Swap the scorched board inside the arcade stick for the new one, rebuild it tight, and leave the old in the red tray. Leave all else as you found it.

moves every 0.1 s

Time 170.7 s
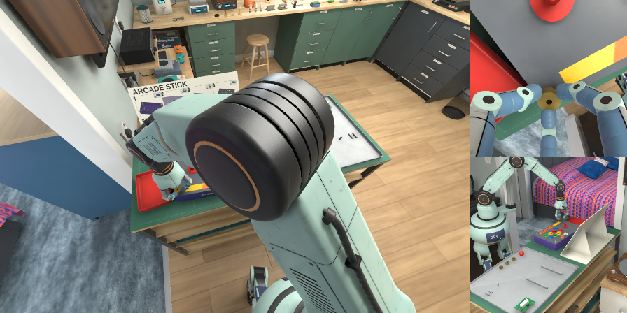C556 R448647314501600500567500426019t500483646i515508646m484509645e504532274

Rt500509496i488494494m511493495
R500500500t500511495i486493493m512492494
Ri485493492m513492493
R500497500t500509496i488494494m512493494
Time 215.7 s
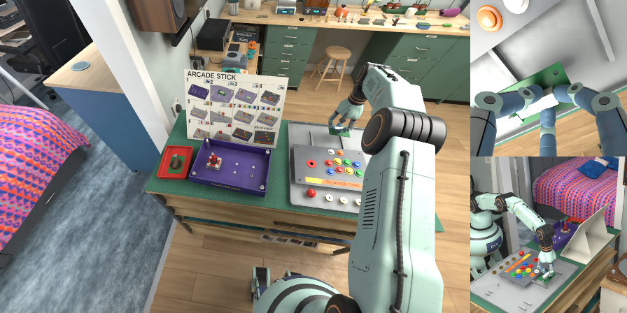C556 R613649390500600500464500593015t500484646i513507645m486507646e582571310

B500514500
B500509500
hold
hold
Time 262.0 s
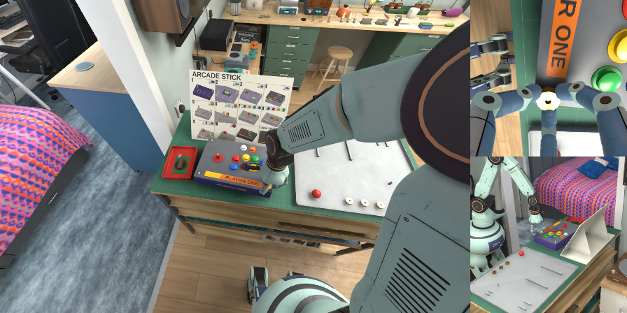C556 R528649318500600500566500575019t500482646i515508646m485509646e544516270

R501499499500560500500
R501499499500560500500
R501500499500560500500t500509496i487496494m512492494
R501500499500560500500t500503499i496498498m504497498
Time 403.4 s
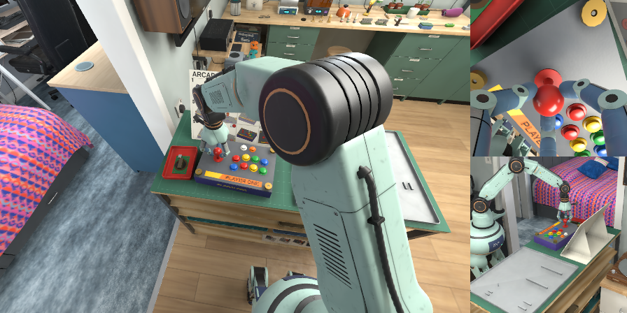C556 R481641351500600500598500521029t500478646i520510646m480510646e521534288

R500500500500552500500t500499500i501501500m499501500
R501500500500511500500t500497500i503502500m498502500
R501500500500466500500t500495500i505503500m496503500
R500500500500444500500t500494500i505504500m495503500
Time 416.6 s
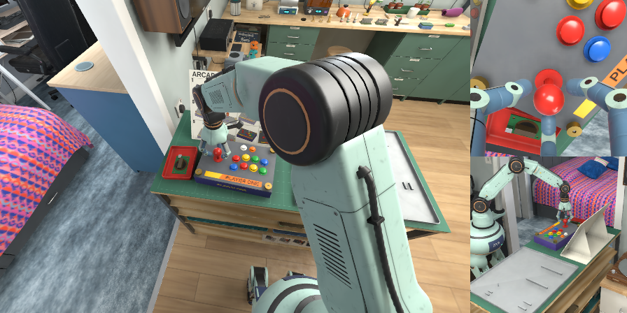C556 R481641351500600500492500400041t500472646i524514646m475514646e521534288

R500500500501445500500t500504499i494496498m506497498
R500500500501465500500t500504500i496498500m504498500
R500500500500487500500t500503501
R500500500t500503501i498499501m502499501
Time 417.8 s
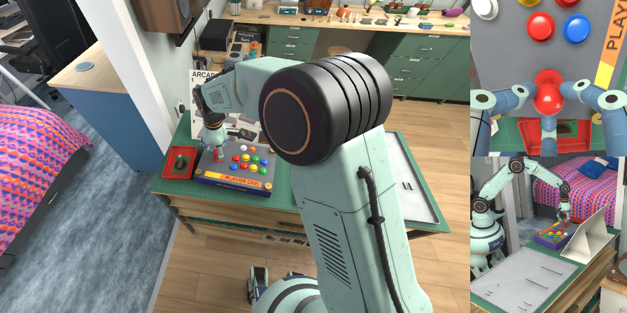C556 R481641350500600500428500430029t500478646i519511646m481512646e521534288

R500499500500561500500i488495495m510493495
R500499500500560500500
R500499500500560500500
R500499500500560500500
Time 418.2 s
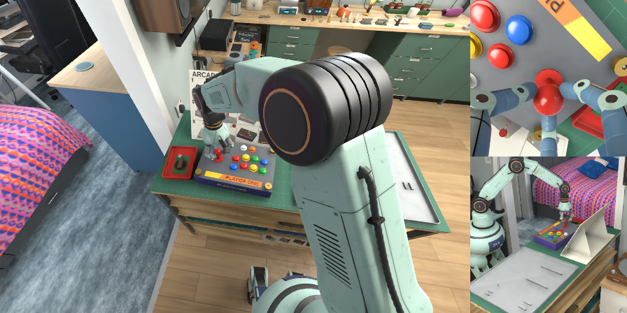C556 R481641350501600500401501513029t500478646i519511646m481512646e521534288

R500499500500559500500
R500500500500560500500
R500500500500560500500
R501499500500560501500
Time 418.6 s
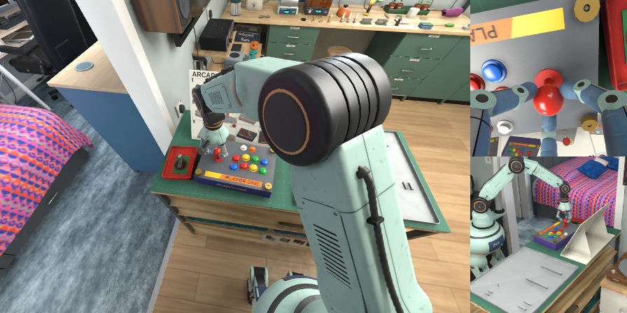C556 R481641350501600500448500585029t500478646i519511646m481512646e521534288

R501499500500560501500
R500499500500560500500
R500499500499559500500
R501499500500560500500
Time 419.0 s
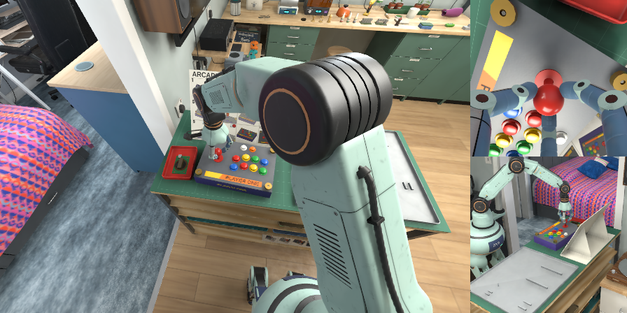C556 R481641350500600500534500594029t500478646i519511646m481512646e521534288

R501499500500560500500
R500499500500560500500m509492496
R501499500500560500500
R501499500500559500500t500506498i491497496m507494497
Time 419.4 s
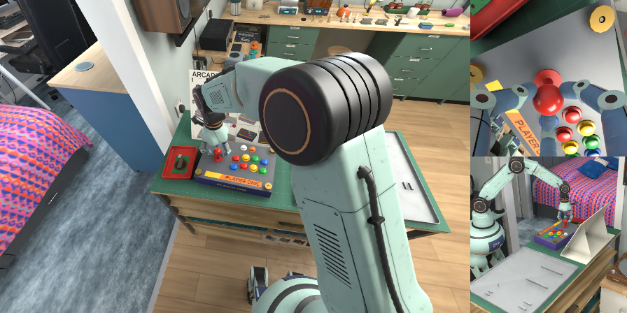C556 R481641350500600500595500532029t500477646i519511646m480511646e521534288

R500500500500560500500t500502499i497499499m503499499
R500500499500553500500t500499500i501501500m500501500
R500499499500511500500t500497500i503502500m498502500
R500500500500466500500t500495500i504503500m496503500
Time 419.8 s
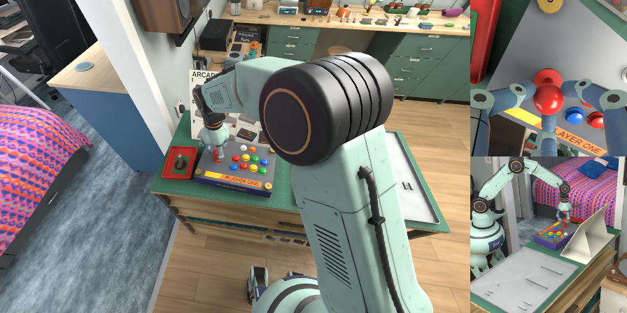C556 R481641350500600500600500493034t500475646i521512646m479513646e521534288

R500500500500445500500t500494500i506503500m495503500
R500500500500440500500t500496500i504502500
R500500500500440500500
R500500500500440500500i501501500
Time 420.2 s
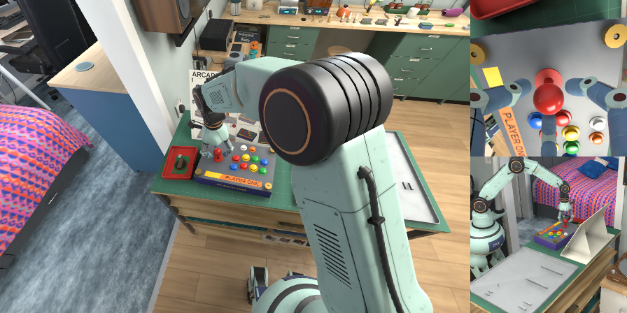C556 R481641350500600500569500573044t500470646i526514646m475515646e521534288

R500500500500440500500
R500500500500440500500
R500500500500441500500
R500500500500441500500
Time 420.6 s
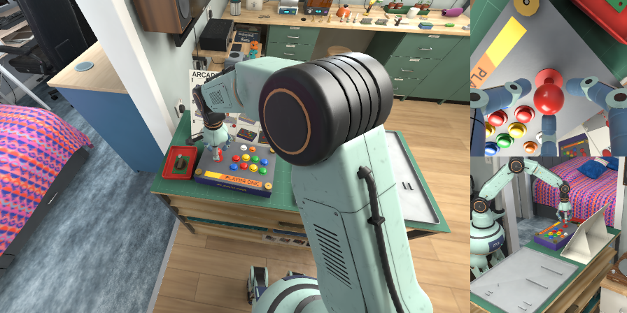C556 R481641350500600500486500599044t500470646i526515646m474515646e521534288

R500500500500440500500
R500500500500440500500
R500500500500440500500
R500500500500440500500
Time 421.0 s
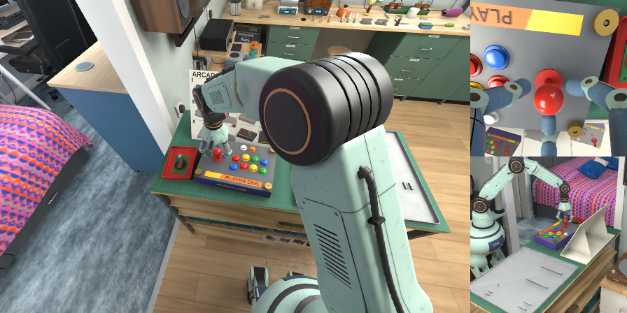C556 R481641350500600500414500550044t500470646i526515646m474515646e521534288

R500500500500441500500
R500500500500440500500
R500500500500440500500
R500500500500440500500
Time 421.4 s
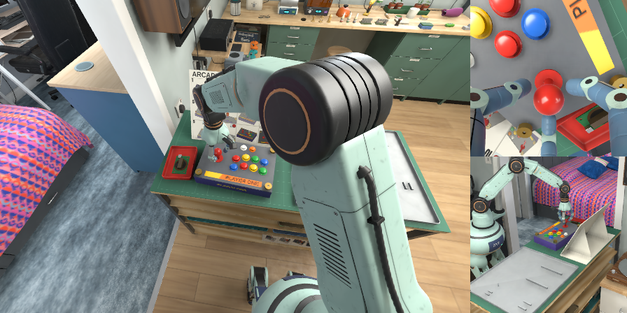C556 R481641350500600500407500464044t500470646i526515646m474515646e521534288

R500500500501440500500
R500500500501440500500
R500500500500440500500
R500500500500440500500t500505500i495498500m504497500
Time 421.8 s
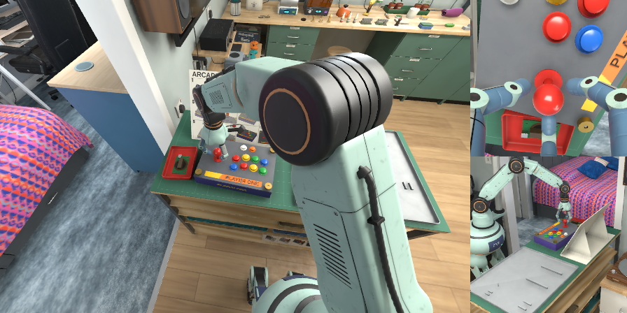C556 R481641350500600500470500405044t500470646i526515646m474515646e521534288

R500500500500441500500t500501500i498499500m501499500
R500500500500445500500t500505499i494497498m506496498
R500500500500465500500t500504500i496498500m504498500
R500500500501487500500m503498501
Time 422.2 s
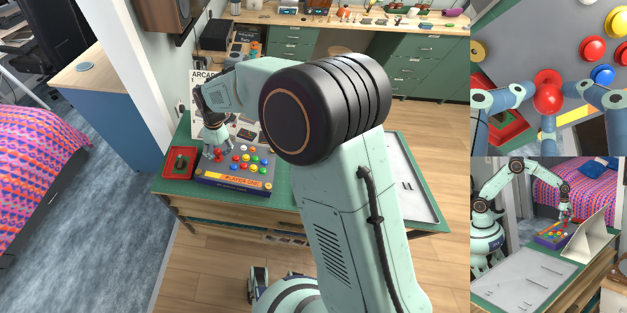C556 R481641350500600500533500406033t500475646i521512646m479512646e521534288

Rt500503501i498499501m499500501
Rt500499500i499499500
R500500500500505500500t500503499i496497499m505497498
R500500500499525500500t500507497i492495496m510494496
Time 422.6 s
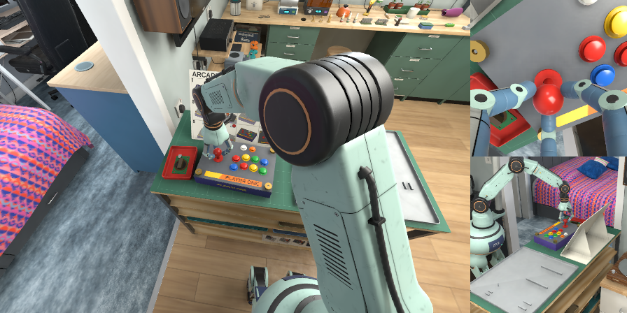C556 R481641350500600500527500404031t500476646i520511646m479512646e521534288

R500500500499547500500m509495496
R500500500500558500500
R500500500500560500500t500507497i491496496m508494496
R500500500500559500500t500508497i490495496m510493496
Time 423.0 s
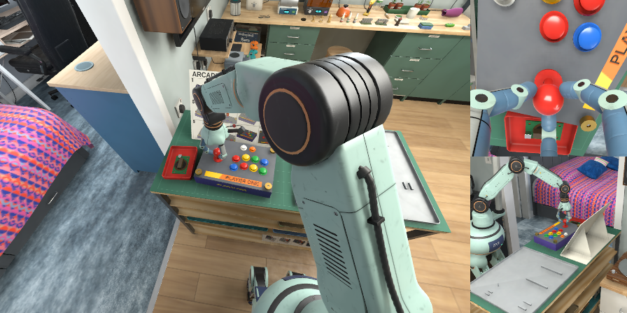C556 R481641350500600500445500416029t500477646i519511646m480512646e521534288

R500500500500560500500i489495495m510493495
R500499500500560500500t500508497
R500499500500560500500
R500500500500560500500
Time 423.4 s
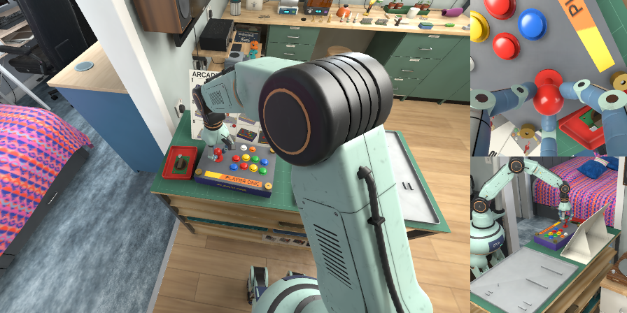C556 R481641350500600500400500490029t500477646i519511646m481512646e521534288

R500499500499559500500
R501499500499560500500
R501500501500560500500
R500499500500560500500
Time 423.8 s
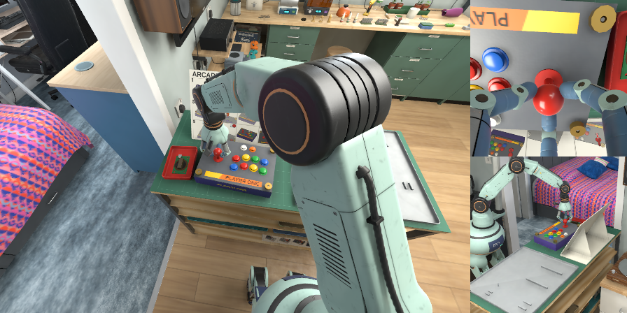C556 R481641350500600500430500572029t500477646i519511646m481512646e521534288

R500499500500560500500
R501500500500560500500
R501499500500560500500
R501499500500560500500
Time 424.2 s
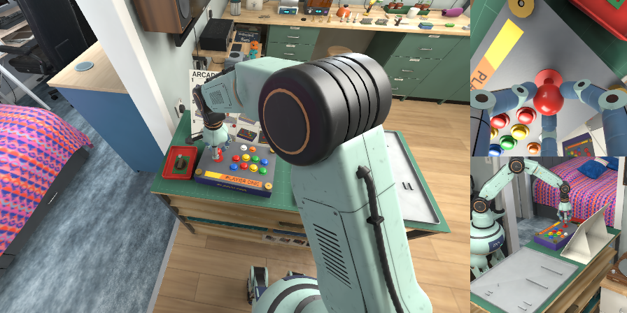C556 R481641350500600500512500599029t500477646i520511646m481512646e521534288

R500500500500559500500
R500499500500560500500
R501499500500561500500
R501500500500561500500i488496495m509492495
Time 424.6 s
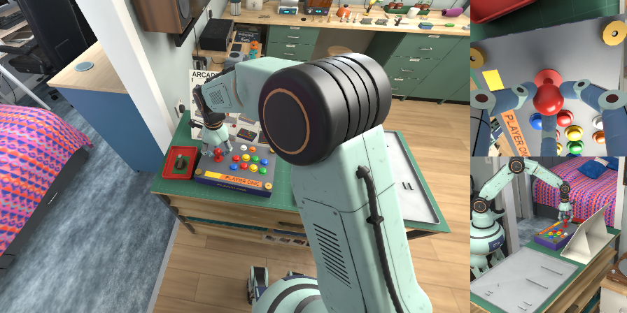C556 R481641350500600500586500552029t500477646i520510646m481512646e521534288

R500499500500560500500t500506498i491497497m507494497
R500499500500559500500t500502499i497499499m502498499
R500500500500552500500t500499500i501501500m499501500
R500500500500510500500t500497500i502502500m497501500
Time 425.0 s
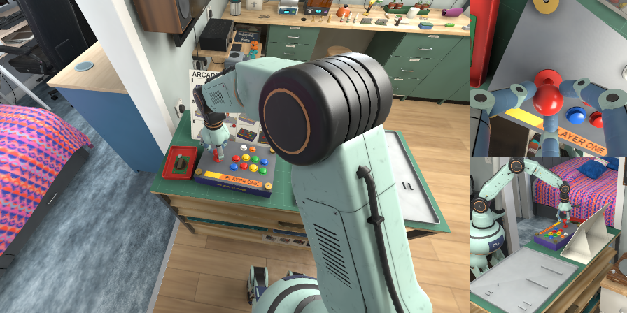C556 R481641351500600500598500479032t500476646i521510646m480515646e521534288

R500500499500466500500t500496500i504504500m495500500
R500500500501444500500
R500500500501440500500t500497500
R500500500500440500500t500498500i502502500m498501500
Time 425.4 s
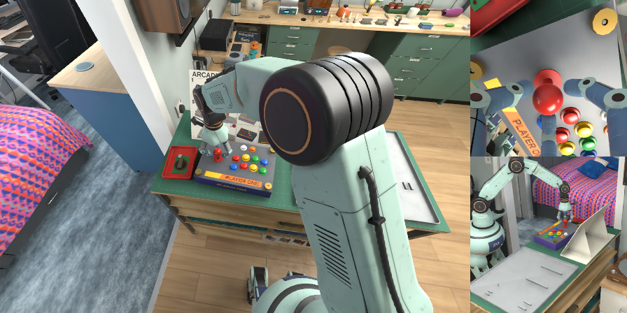C556 R481641350500600501583500556040t500471646i525514646m476514646e521534288

R500500500500441500500
R500500500500441500500t500499500m498501500
R500500500500440500500t500504500i497498500m503498500
R500500500500440500500i492496500
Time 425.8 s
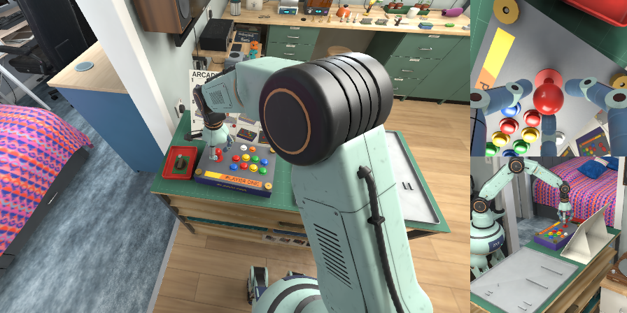C556 R481641350500600500508500600040t500473646i524514646m476514646e521534288

R500500500500444500500t500504500i497498500
R500500500500465500500t500504500i497498500m503498500
Rt500504500i501500500m503498500
Rt500499500m503498500
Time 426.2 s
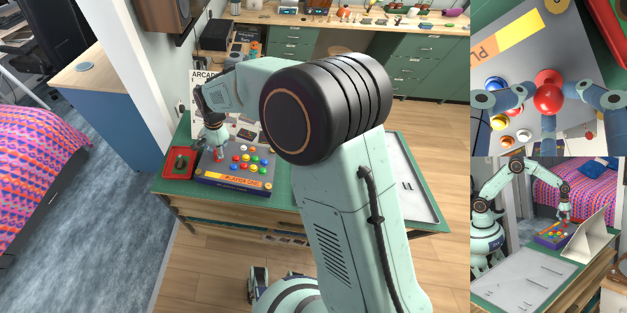C556 R481641350500600500466500594033t500476647i521513646m479512646e521534288

Rt500501500i500499500m500500501
R500500500500502500500t500505498i494496498m505497498
R500501500500514500500t500511496i487492494m512493494
R500502500500526500500t500512495i485492493m514492493
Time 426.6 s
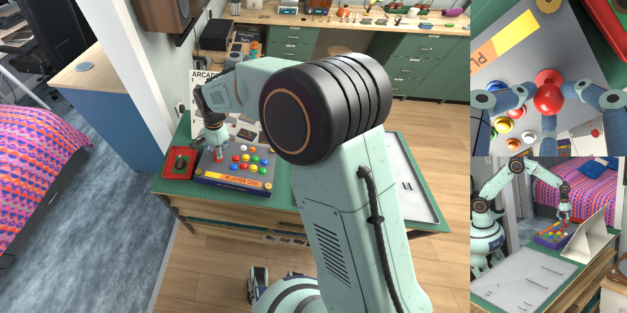C556 R481641350500600500480500598029t500478646i521510646m481512646e521534288

R500501500500530500500t500513495i483492492m515490492
R500500500500528500500t500514494i481493491m515488491
R500500500500523500500t500515493i478493490m515485490
R500500500500517500500t500517492i475492488m517484489
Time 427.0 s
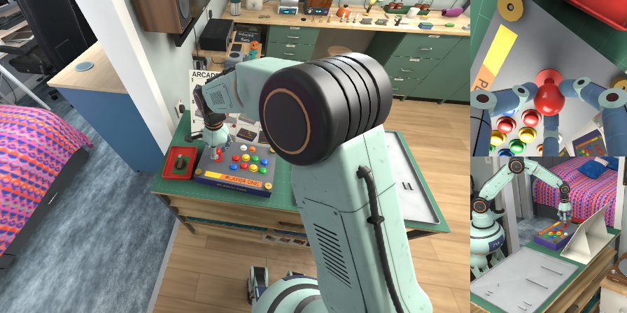C556 R481641350500600500517500599028t500478646i521509645m483513645e521534288

R500500500500512500500i474492487m517483488
R500500500500508500500i474493487
R500500500500499500500t500517492m517482488
R500500500500496500500
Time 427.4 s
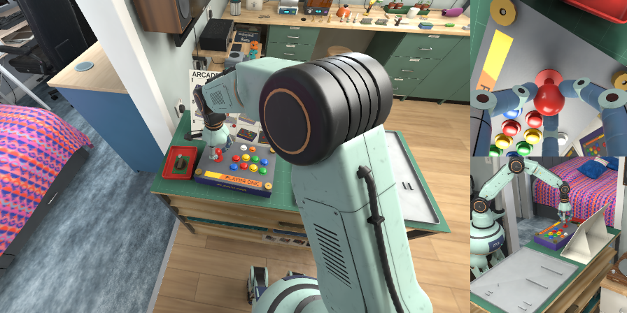C556 R481641350500600500522500598028t500479646i521509645m483513645e521534288

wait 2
Ri474494487m517482488
R500500500500499500500
R500501500500495500500
R500502500500491500500
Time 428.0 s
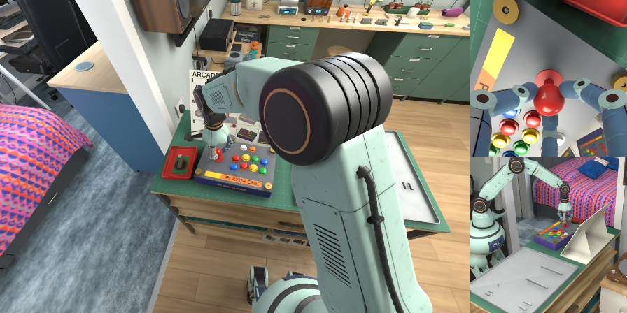C556 R481641350500600500518500598027t500478646i520510645m482512645e521534288

R501503500500493500500
R501504500
R501504500
R501505500
R501506500
R501507500
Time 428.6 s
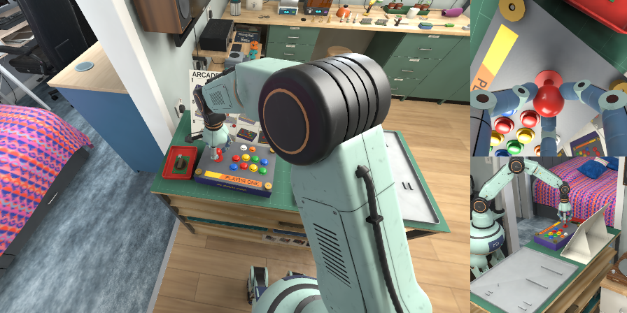C556 R481642351499600500512500599027t500479645i519511645m481511645e521534289

R501508500
R501509500
Ri476493489
R500501501500500500500i479488488m521488488
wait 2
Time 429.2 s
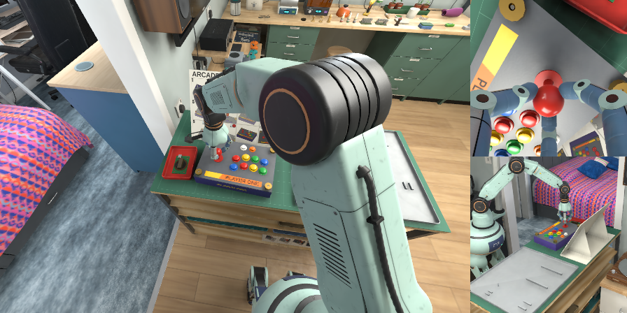C556 R481642350499600500511500599027t500479646i519510645m481512645e521534288

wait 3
R500500500
hold
hold
Ri477489488m520486488
Rt500516493i479490490m518487490
Rt500507497i490495496m509494496
Rt500499500i501500500m500501500
Rt500498500i502501500m498501500
Rt500496500i503502500m497502500
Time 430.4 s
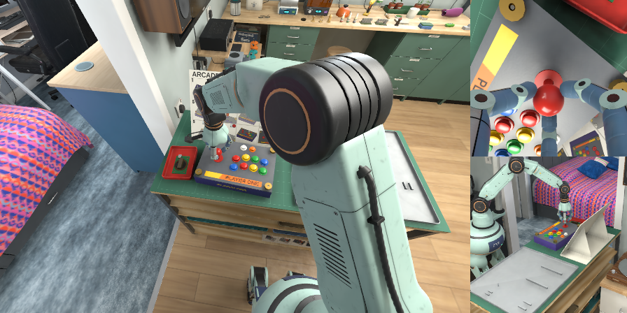C556 R481641350499600500512500599031t500476646i521511646m480513646e521534288

Ri503502500m497502500
hold
Rt500497500i502502500m498501500
Ri502502501m498501501
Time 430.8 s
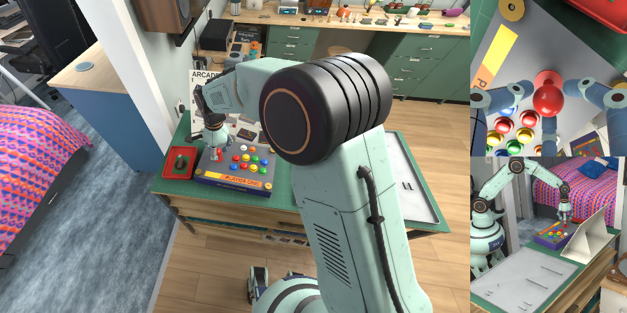C556 R481642350499600500512500599039t500472646i524513646m477514646e521534288

R500496500t500497501m498501501
R501489500t500496501i503502501m496501501
R501480499t500485500i513508500m486507500
R500471499t500478500i520512500m480511500
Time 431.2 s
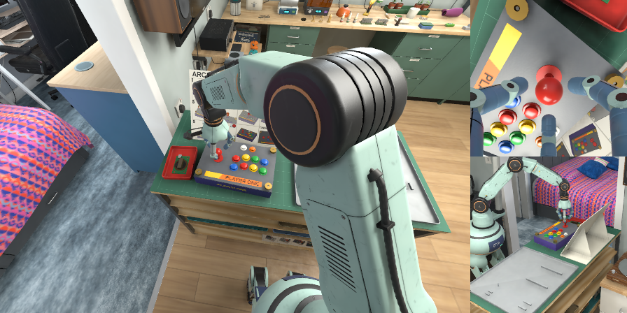C556 R481635350499600500512500599058t500462647i532518647m468518647e522532286

R500467496500500499500
R501467493t500490500
R502468488
R503469484
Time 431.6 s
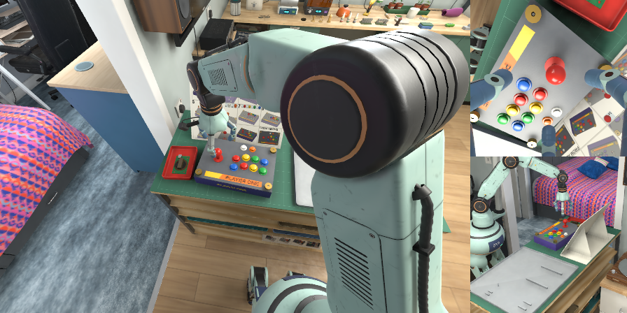C556 R482621346500600501512499599088t500448647i545526647m455526646e525526280

R503471480
R503474478499499499500
R502479481
R502486487
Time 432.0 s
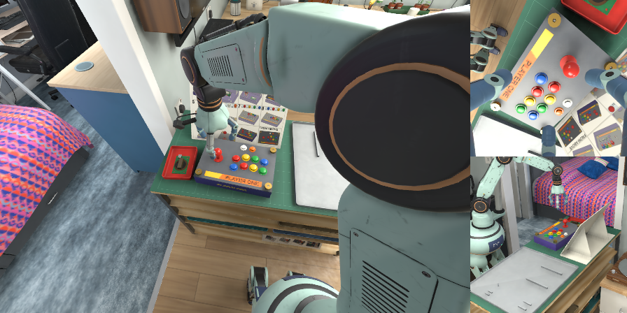C556 R483611338501600501511499599088t500448647i545526647m455526646e529519272

R501493494
R501498498
hold
R500500500
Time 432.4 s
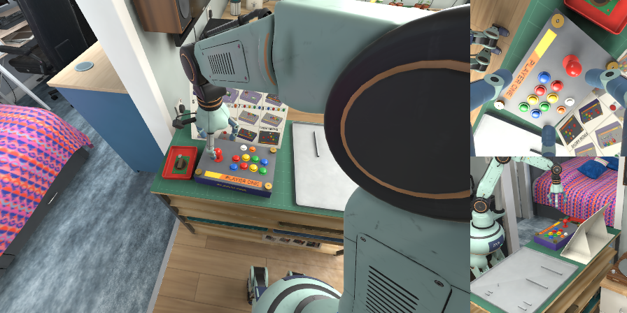C556 R484610337501600500511500599088t500448647i545526647m455526646e530518270

hold
hold
hold
hold
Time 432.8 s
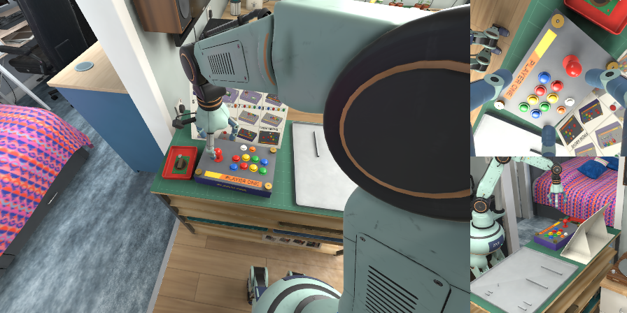C556 R484610337501600500511500599088t500448647i545526647m455526646e530518270

done
